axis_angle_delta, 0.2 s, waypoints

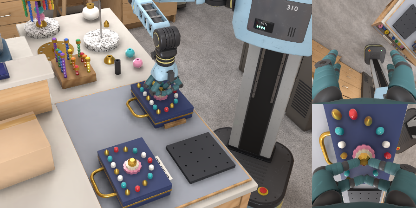R 419 -278 76, 0 0 -100, -78 62 0, 13, tips 19 -15 109, 19 15 109, -19 6 104, -19 -6 104. L 474 234 343, 0 0 -100, 0 -100 0, 112, tips 19 66 131, 19 -66 131, -19 -66 131, -19 66 131. Base. Camera 1408 128 920, -71 -31 -64, -42 90 3

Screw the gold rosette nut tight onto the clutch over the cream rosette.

right position: 0.6 -1.0 -0.1; rotation: -0.01 0.00 -1.00 38.0; gripper: 0.0; thumb: 0.0 1.0 -0.7; index: 0.0 -1.7 -1.3; middle: 0.0 -0.5 -0.4; ring: 0.0 0.5 -0.4
left position: 0.0 0.0 0.0; rotation: -1.00 0.06 0.04 0.1
base: 0.0 0.0 0.0
